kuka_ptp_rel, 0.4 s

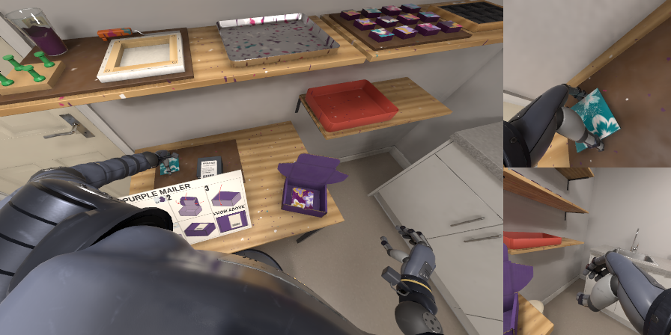R joints -50 35 5 129 -56 -28 121, 369 -340 240, 68 18 -71, 67 -55 50, 37, tips 15 21 124, 21 73 126, 4 73 125, -12 74 122, -27 75 110. L joints 7 62 -45 61 24 -21 73, 412 624 22, -1 2 -100, -80 -61 -1, 95, tips 15 8 124, 23 -102 125, 6 -102 125, -10 -42 57, -22 -42 52. Torso joints 898. Base. Head 22 58. Camera 114 26 795, 49 20 -85, 37 -93 0

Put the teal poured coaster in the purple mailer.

R: PTP_REL {A1 0.03, A2 -0.01, A3 -0.01, A4 -0.05, A5 -0.02, A6 0.02, A7 0.02}
R: GRIP(37.0)
L: PTP_REL {A1 -1.86, A2 2.71, A3 1.00, A4 4.15, A5 -0.77, A6 -0.18, A7 0.84}
L: GRIP(79.5)
